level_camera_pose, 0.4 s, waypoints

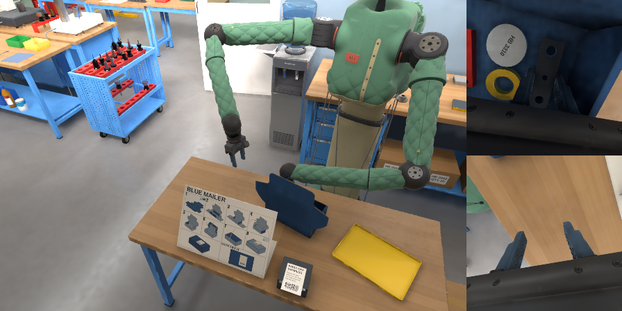R -10 984 1103, 13 99 -10, -61 0 -79, 58. L 203 1187 988, -9 99 -11, -79 0 61, 30. Base. Camera 1212, -3 65 76, 100 4 0
R497746526513599490439500421058 L551797497491599489421500561030 B500500500

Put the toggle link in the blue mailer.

L551799497491599489421500561041
